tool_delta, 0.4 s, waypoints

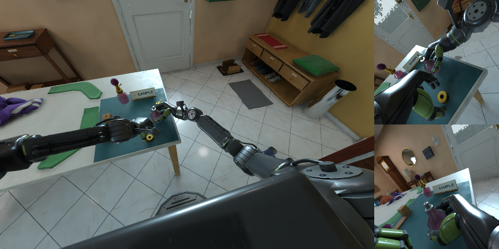R -172 527 439, -88 40 -25, -31 -7 95, 45, tips 15 15 124, 20 75 125, 4 77 125, -12 76 121, -28 71 109. L -182 524 315, 0 100 0, -6 0 -100, 51, tips 15 -14 124, 24 -80 125, 6 -80 125, -10 -40 67, -22 -39 60. Base. Camera 569, 0 81 58, 100 0 0

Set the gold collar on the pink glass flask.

R496499501500500501485t502542487i499477494m501484496r501495499l500500500 L498497525501499501501t500500500i500500500m500500500r500500500l500500500 B500500500
